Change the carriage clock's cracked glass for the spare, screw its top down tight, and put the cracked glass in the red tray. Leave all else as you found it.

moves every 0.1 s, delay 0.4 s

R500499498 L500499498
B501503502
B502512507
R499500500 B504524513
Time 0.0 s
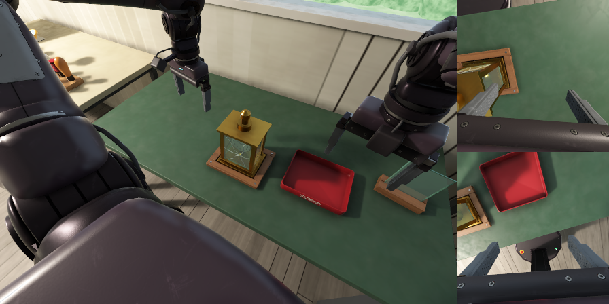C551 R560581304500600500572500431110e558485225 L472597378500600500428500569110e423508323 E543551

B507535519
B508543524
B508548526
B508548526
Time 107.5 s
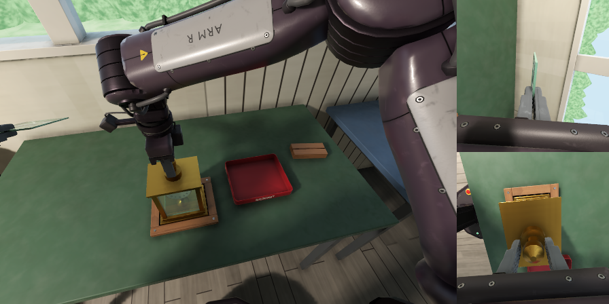C548 R462601328500600499460501592038e529505295 L385569330482547586491412546002e370569210 E492548

R501499499500446501500e498501500
R502499499500446500500e497501500
R501499499501446500500e497502501
R501499499500446500500e498502500
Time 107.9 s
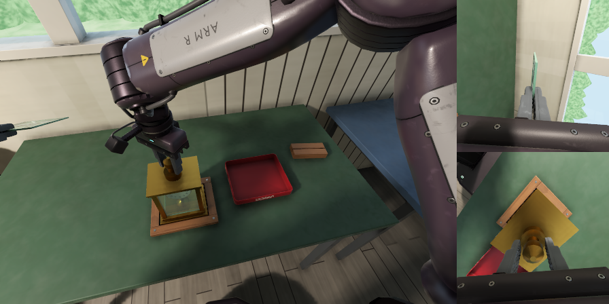C548 R462601329500600500405500532038e527502292 L385569330482547586491412546002e370569210 E492548

R501499499500445500500e498501500
R501499499500445500500e498502501
R502499499500446500500e499502501
R502499499500446501500e498501500
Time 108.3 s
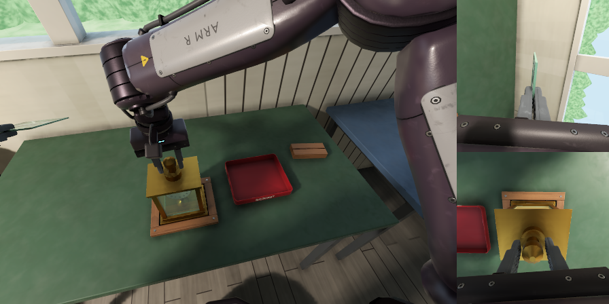C548 R462601328500600500413500451038e527502291 L385569330482547586491412546002e369569210 E492548

R501499499500446501500e498501500
R501499499500446500500e496501499
R501500499500446500500e496501499
R501499499500446500500e498502501
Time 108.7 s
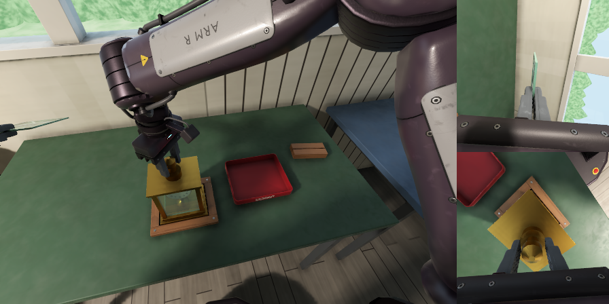C548 R462600328500600500478500403038e527502291 L385569330482547586491412546002e369569210 E492548

R502499499500446500500e498502501
R502499499500445500500e497501500
R501499499500445500500
R501500499500447500500
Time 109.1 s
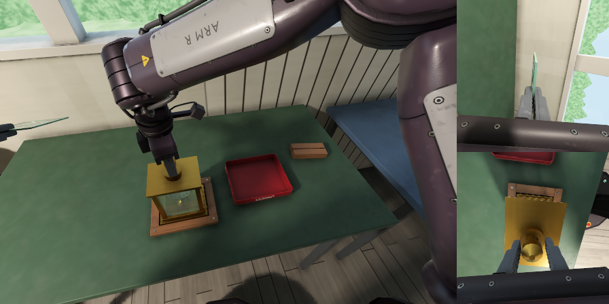C548 R462600328500600500557500418038e527502291 L385569330482547586491412546002e369569210 E492548

R501499498500453500500e494496492
R501499498500461500462e497500498
R502499499500476500500
R502500500500490500500
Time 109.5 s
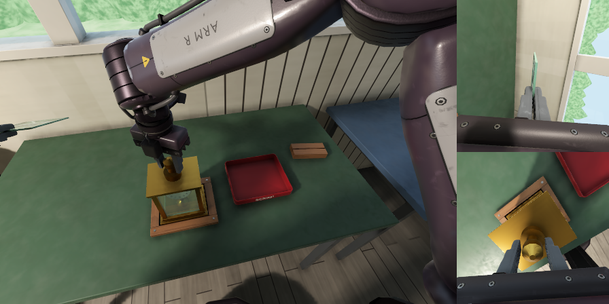C548 R462601329500600500599500487038e526500288 L385569330482547586491412546002e369569210 E492548

hold
R501499499500502500500
R501499499500511500500
R501499499500523501500
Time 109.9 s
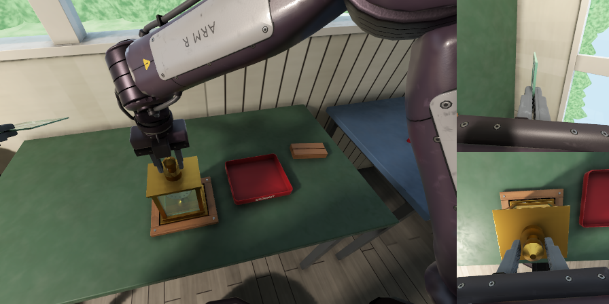C548 R462601328500600500597500526031e525499287 L385569330482547586491412546002e369569210 E492548

R501499499500537501500
R501499499500547500500
R501499499500551500500
R502499499500552500500
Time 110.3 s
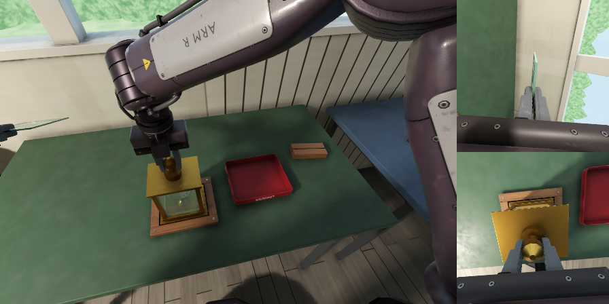C548 R462601329500600500600500509029e526500289 L385569330482547586491412546002e369569210 E492548

R502499499500553500500
R502499499500553500500
R502499498500552500500
R502499498500552500500
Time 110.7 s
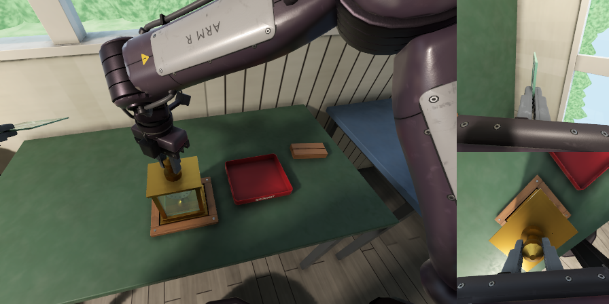C548 R462601328500600500578500438029e529504294 L385569330482547586491412546002e370569210 E492548

R502499498500552500500
R502499498500552500500
R502499498500552500500e498510506
R502499497500552500500e498506503
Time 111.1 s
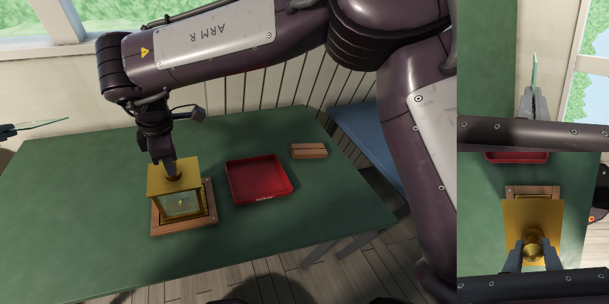C548 R462601328500600500509500400029e531510299 L385569330482547586491412546002e370569210 E492548

R502499497500552500500e497502500
R502499497500552500500e496500498
R502499497500552500500e496502500
R502499497500552500500e496501500
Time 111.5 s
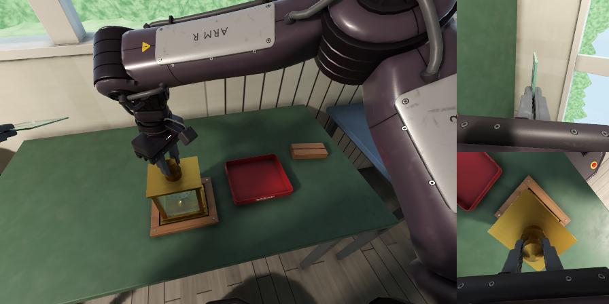C548 R462601329500600500435500424029e532514302 L385569330482547586491412546002e370569210 E492548

R502499497500552500500e496499498
R501499497500552500500e496500498
R501499497500552500500e496501499
R501499497500552500500e496501499
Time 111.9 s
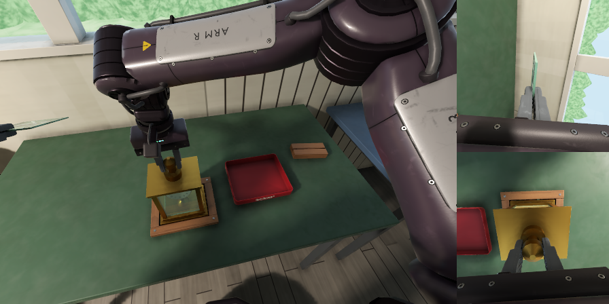C548 R462601329500600500400500494029e532514302 L385569330482547586491412546002e370569209 E492548

R501499497500552500500e496501499
R501499497500552500500e496501500
R501499497500552500500e496501500
R501499497500551500500e496501499
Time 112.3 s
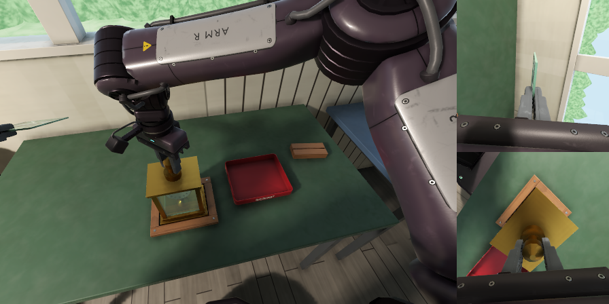C548 R462601329500600500427500568029e532514302 L385569330482547586491412546002e369569210 E492548

R500499497500552500500e496501499
R500499498500552500500e496501499
R500499498500552500500e496501499
R500499498500552500500e497501499
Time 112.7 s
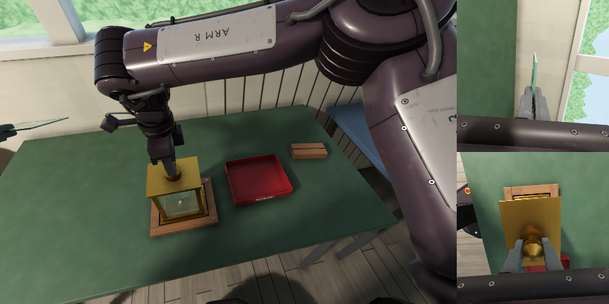C548 R462601328500600500497500600029e532514303 L385569330482547586491412546002e369569210 E492548

R501499498500552500500
R501499498500550500500e499510506
R501499499500541500500
R501499499500530500510
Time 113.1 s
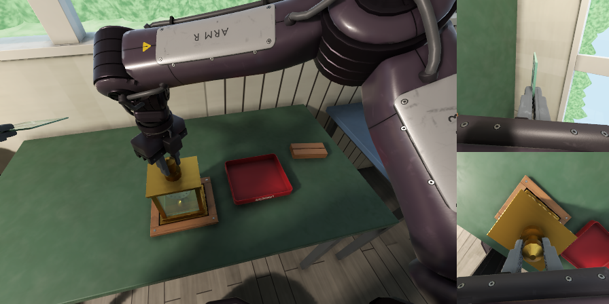C548 R462601328500600500570500571029e531514303 L385569330482547586491412546002e369569210 E492548

R501499499500518500509e498513506
R501499499500508500500e499514506
hold
hold
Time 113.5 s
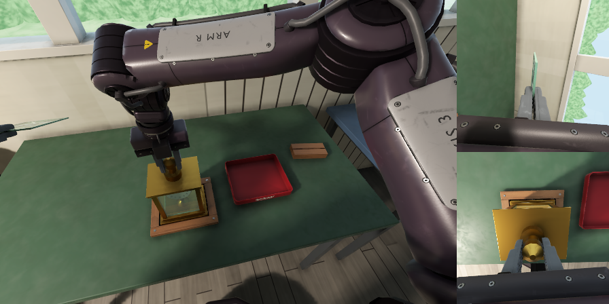C548 R462601328500600500599500516029e532518305 L385569330482547586491412546002e369569210 E492548

hold
hold
hold
hold
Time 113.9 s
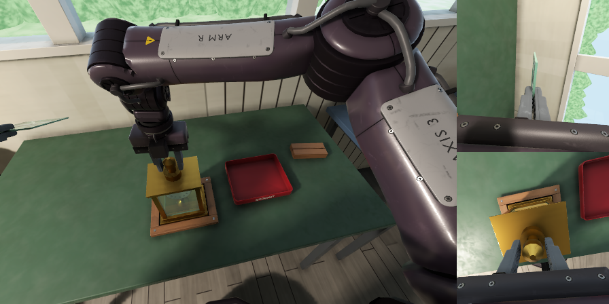C548 R462601328500600500600500509038e532521307 L385569330482547586491412546002e369569210 E492548

R501500499500484500500e497495496
R501500498500466500500
R501499498500455500500
R502499498500449500500e497488493
R502499499500447501500
R502499500500446500500
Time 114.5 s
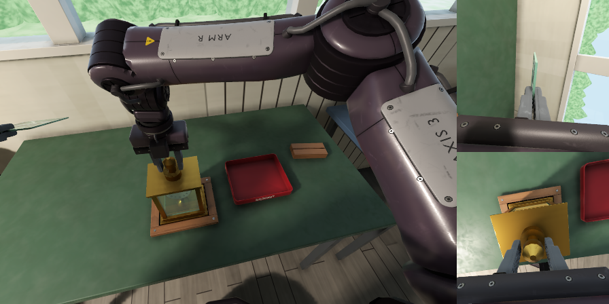C548 R462601328500600500596500527038e532519306 L385569330482547586491412546002e369569210 E492548

R502499499500446500500e494487489
R501499499500446500500
R501499499500446500500
R501499499500445501500e494487488
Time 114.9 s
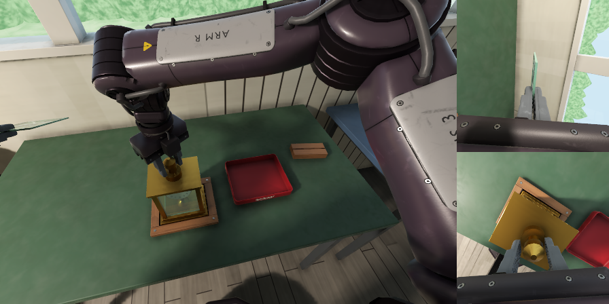C548 R462601328500600500550500586038e531514303 L385569330482547586491412546002e370569210 E492548

R502499499500445501500
R502499499501446500500
R501500499501446500500
R501499499500446500500
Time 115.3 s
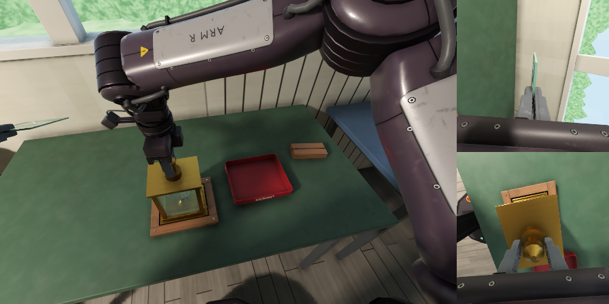C548 R462601328500600499470501595038e530508298 L385569330482547586491412546002e370569210 E492548

R502499499500447500500e495496493
R502499499500446500500e497500498
R501499499500446501500e498501501
R501499499500446501500e498502501
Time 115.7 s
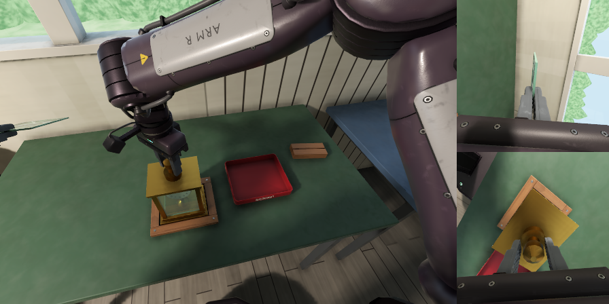C548 R462601329500600500409500541038e527503292 L385569330482547586491412546002e369569210 E492548

R501499499500446500500e497502500
R501499499500446500500e497501500
R501499499500446500500e498501501
R502500499500446500500e498502500
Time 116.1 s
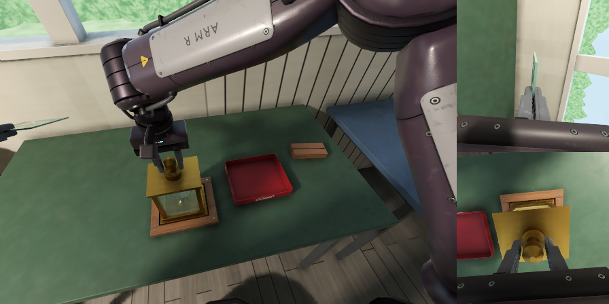C548 R462601328500600500408500461038e527502292 L385569330482547586491412546002e369569210 E492548

R502499500500446500500e498502499
R501499499500445500500e498502500
R501499499500445500500e498502502
R501499499500446500500e498501501
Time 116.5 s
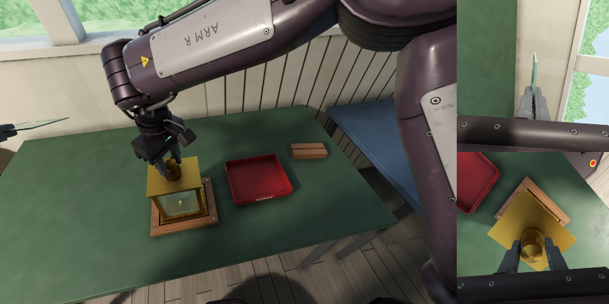C548 R462601328500600500467500405038e527502291 L385569330482547586491412546002e370569210 E492548

R501499499500446500500e498501500
R502500499500446500500
R501500499500446500500
R501499498500447500500e493496491
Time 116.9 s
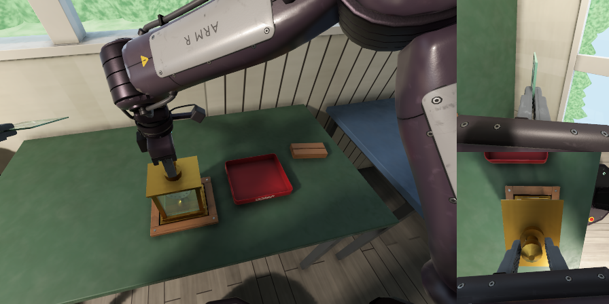C548 R462601328500600500549500413038e527502291 L385569330482547586491412546002e369569210 E492548

R502499498500453500500e496499497
R502499499500461500462e497501500
R501499500500476500500
R501499500500490500500
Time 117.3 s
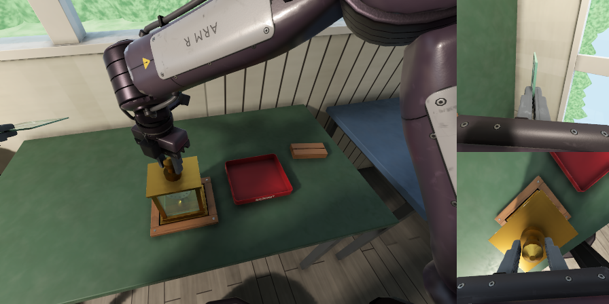C548 R462601328500600500597500477038e526500288 L385569330482547586491412546002e369569210 E492548

R501499499500497500500
R501499498500501500500
R501499498500511500500
R501499498500523501500
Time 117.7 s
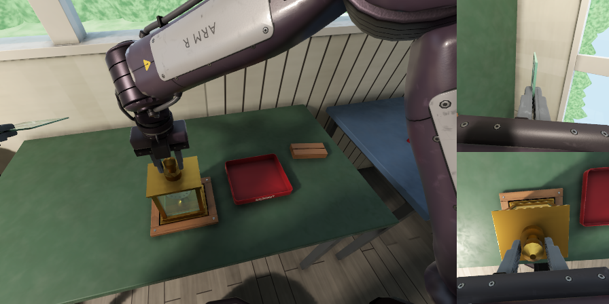C548 R462601328500600500597500525035e525499287 L385569330482547586491412546002e369569210 E492548

R501499498500537501500
R501499499500548500500
R501499499500552501500
R501499499500552501500
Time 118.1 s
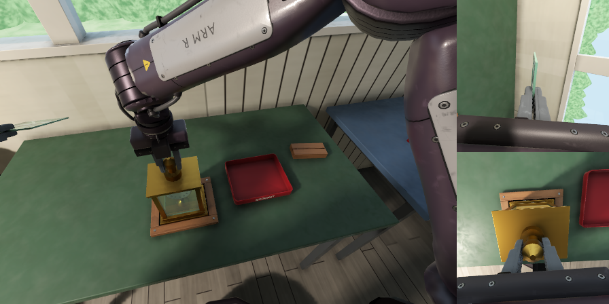C548 R462601328500600500599500515029e526500288 L385569330482547586491412546002e369569210 E492548

R502499498500552500500
R502499498500552500500
R502499498500552501500
R502499498500552501500
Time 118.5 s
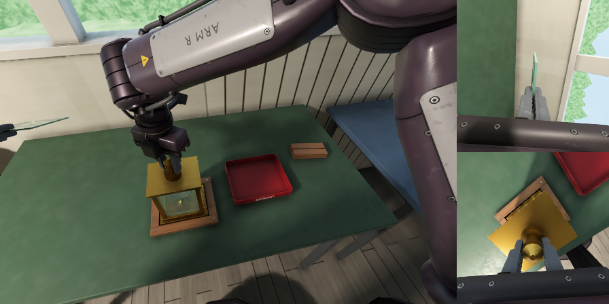C548 R462601328500600500584500446029e528504294 L385569330482547586491412546002e370569210 E492548

R502499498500552500500
R502499498500552500500
R502499498500552500500e499510506
R502499497500552500500e498506503
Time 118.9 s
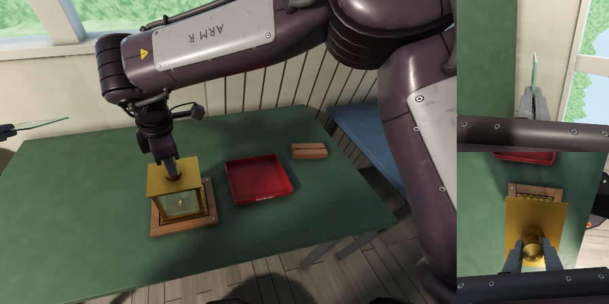C548 R462601328500600500520500402029e531510299 L385569330482547586491412546002e370569210 E492548

R502499497500553500500e497503501
R502500497500553500500e496500499
R502500497500552500500e496500499
R502500497500551500500e496501499
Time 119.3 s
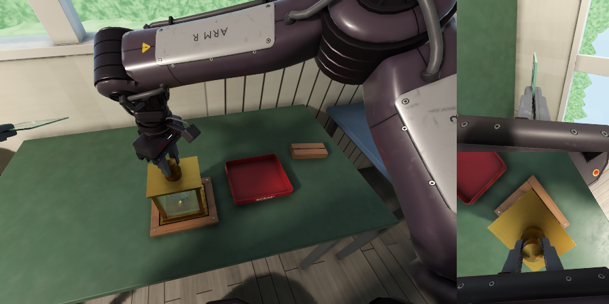C548 R462601328500600500443500418029e532514302 L385569330482547586491412546002e370569210 E492548

R502500497500552500500e497501499
R501500497500552500500e497502500
R501500497500552500500e496502500
R501500497500552500500e496502500
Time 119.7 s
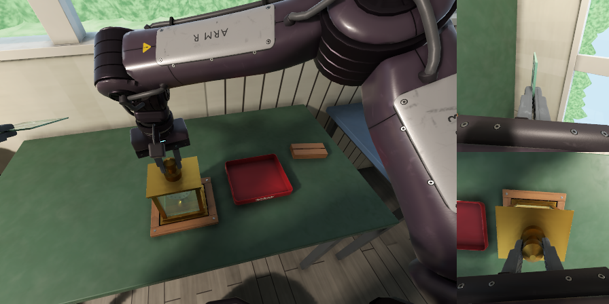C548 R462601329500600500401500484029e531514302 L385569330482547586491412546002e370569210 E492548

R501500497500552500500e497502500
R501500497500552500500e497501499
R501500497500552500500e497501499
R501500497500552500500e497501500
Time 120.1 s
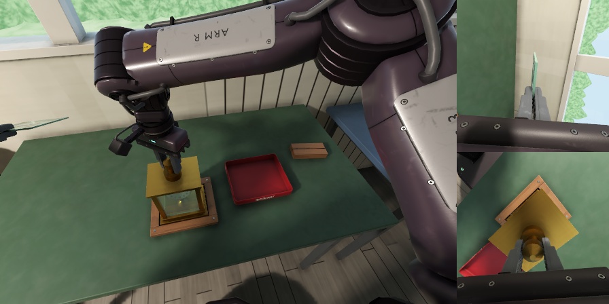C548 R462601329500600500420500560029e531514303 L385569330482547586491412546002e369569210 E492548

R501500498500552500500e497501500
R501500498500552500500e496501500
R501500498500552500500e497502500
R501500498500552500500e497501499
